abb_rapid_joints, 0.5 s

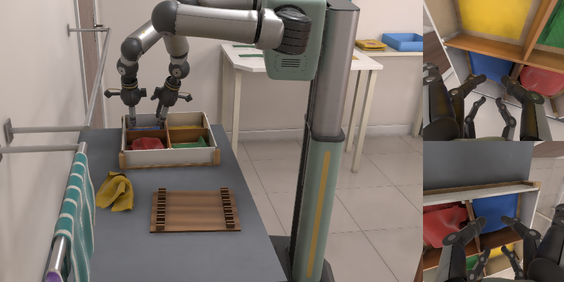R joints 95 -11 -130 55 -73 19 -126, 603 -45 108, 2 -27 -96, 21 -94 27, 26, tips 0 -22 145, 23 103 129, 0 21 147, -23 103 129. L joints 97 3 -121 103 -50 -22 111, 509 -66 106, 37 -18 -91, -20 94 -27, 26, tips 0 22 145, 23 -99 133, 0 -21 147, -23 -103 129. Torso joints 802. Base. Camera 241 1535 800, 3 -90 -44, -100 -5 3
T_ROB_R: MoveAbsJ [94.8,-10.6,-129.5,55.4,-72.8,18.9,-126.1], vmax, fine, tool0;
T_ROB_R: g_MoveTo 25.6;
T_ROB_R: Set_thumb [0.0,-22.4,144.7];
T_ROB_R: Set_index [23.0,102.5,129.1];
T_ROB_R: Set_middle [0.0,21.0,146.5];
T_ROB_R: Set_ring [-23.0,102.5,128.8];
T_ROB_L: MoveAbsJ [97.2,3.0,-121.4,102.5,-50.3,-22.5,111.0], vmax, fine, tool0;
T_ROB_L: g_MoveTo 25.5;
T_ROB_L: Set_thumb [0.0,22.5,144.9];
T_ROB_L: Set_index [23.0,-98.8,132.5];
T_ROB_L: Set_middle [0.0,-20.8,146.8];
T_ROB_L: Set_ring [-23.0,-102.6,129.0];
Set_torso [801.7];
Set_base [0.0,0.0,0.0];

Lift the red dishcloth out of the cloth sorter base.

T_ROB_R: MoveAbsJ [98.4,-5.2,-123.4,61.3,-71.1,21.0,-125.9], vmax, fine, tool0;
T_ROB_R: g_MoveTo 26.1;
T_ROB_R: Set_thumb [0.0,-22.5,144.6];
T_ROB_R: Set_index [23.0,102.2,128.9];
T_ROB_R: Set_middle [0.0,21.5,147.0];
T_ROB_R: Set_ring [-23.0,102.1,129.3];
T_ROB_L: MoveAbsJ [102.7,0.6,-119.4,102.9,-59.4,-13.4,114.2], vmax, fine, tool0;
T_ROB_L: g_MoveTo 26.4;
T_ROB_L: Set_thumb [0.0,23.1,144.7];
T_ROB_L: Set_index [23.0,-103.4,128.0];
T_ROB_L: Set_middle [0.0,-20.7,146.4];
T_ROB_L: Set_ring [-23.0,-102.4,129.1];
Set_base [0.0,-0.1,0.0];
